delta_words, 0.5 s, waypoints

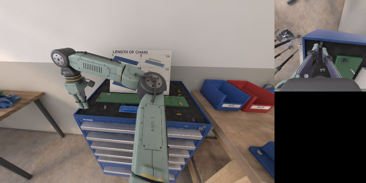R -288 328 386, 0 100 0, -1 0 100, 10. Base. Head 1 32. Camera 361, 0 54 84, 100 0 0

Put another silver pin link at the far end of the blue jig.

R down 1 near 1 cw 12 open 1
